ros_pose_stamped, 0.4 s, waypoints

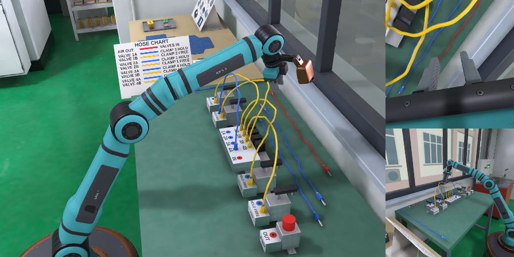R 755 567 288, 14 33 -93, 14 93 34, 36. Base. Camera 939 -778 1001, -31 77 -55, 94 34 -7
pose: {position: {x: 0.7548, y: 0.5671, z: 0.2883}, orientation: {x: 0.084, y: 0.980, z: 0.171, w: 0.059}}
gripper: {position: 0.0365}
base: {forward: 0.0000, left: 0.0000, turn_left: 0.000}

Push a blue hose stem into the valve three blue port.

pose: {position: {x: 0.7844, y: 0.6894, z: 0.1896}, orientation: {x: 0.221, y: 0.942, z: 0.236, w: -0.090}}
base: {forward: -0.0002, left: 0.0002, turn_left: 0.000}
